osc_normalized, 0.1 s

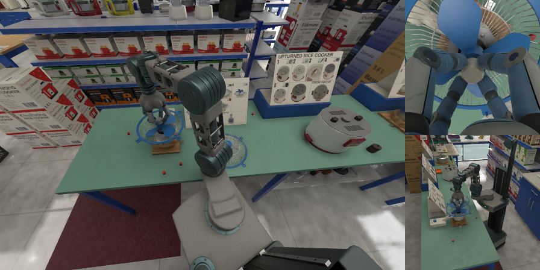R 546 90 1071, 0 0 -100, -80 60 0, 28, tips 0 -24 157, 23 0 158, 0 24 158, -24 0 158. Base. Head -28 51. Camera 7 127 1550, 56 -30 -78, -47 -88 0

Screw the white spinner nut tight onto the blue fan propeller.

[0.000, 0.000, 0.000, 0.000, 0.000, 0.000, 0.83, 0.000, 0.007, -0.017, -0.036, 0.000, -0.022, 0.000, -0.039, -0.020, 0.035, 0.000, -0.015, 0.000, 0.000, 0.000, 0.000, 0.000]
